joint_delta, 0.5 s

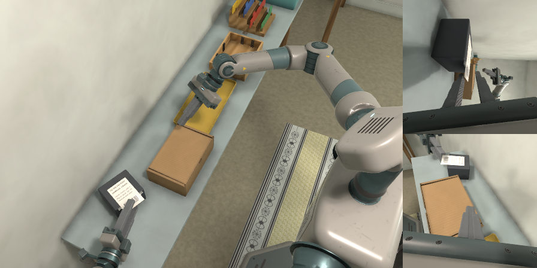R joints 61 56 -64 106 -89 53 -23, 652 -199 148, 32 63 -71, 89 -45 0, 0. L joints 41 49 -62 86 -25 42 -2, 640 147 84, 26 -96 -12, 20 -7 98, 30. Torso joints 701. Camera 177 488 1242, 29 -50 -82, -87 -49 0

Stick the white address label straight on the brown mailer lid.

L498498503498501501495477
